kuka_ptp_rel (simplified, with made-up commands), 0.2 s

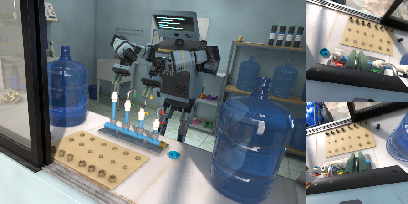R joints 127 26 -112 90 67 -60 75, 653 -131 320, 65 -1 -76, -1 -100 0, 11. L joints 125 18 -115 86 67 -60 80, 654 87 292, 64 2 -77, 3 -100 0, 11. Torso joints 471. Base. Camera 1645 670 608, -84 -45 -29, -50 86 10

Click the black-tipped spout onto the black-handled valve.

R: GRIP(0.0)
L: PTP_REL {A1 -0.14, A2 -0.24, A3 0.07, A4 -0.15, A5 -0.07, A6 0.08, A7 -0.08}
L: GRIP(0.0)
